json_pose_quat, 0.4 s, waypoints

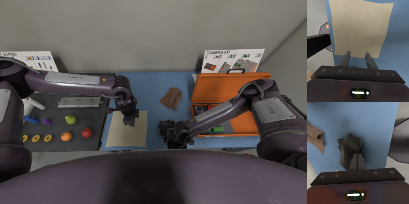R 305 -111 29, 47 0 -88, -88 0 -47, 2. L 371 103 123, 1 1 -100, 100 -5 1, 47. Base. Head -3 58. Camera 124 -3 724, 52 -3 -85, -5 -100 0
{"right": {"position": [0.305, -0.111, 0.029], "rotation": [0.173, -0.687, 0.685, -0.171], "gripper": 0.002}, "left": {"position": [0.371, 0.103, 0.123], "rotation": [0.001, -0.725, -0.689, -0.005], "gripper": 0.047}, "base": [0.000, 0.000, 0.000], "head": [-0.049, 1.019]}

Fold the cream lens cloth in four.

{"right": {"position": [0.305, -0.112, 0.028], "gripper": 0.018}, "head": [-0.049, 1.018]}
